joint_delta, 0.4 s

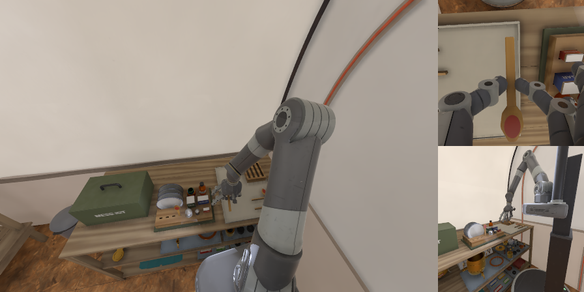R joints 39 31 32 133 -45 24 -58, 456 -50 163, 7 4 -100, 21 98 5, 9, tips 0 -17 176, 30 95 177, 0 15 178, -30 94 176. Torso joints 840. Base. Camera 22 133 959, 74 -21 -64, -27 -96 0

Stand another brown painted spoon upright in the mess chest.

R330418476561416427772491t500508497i500500499m500486494r500500500 B500500500
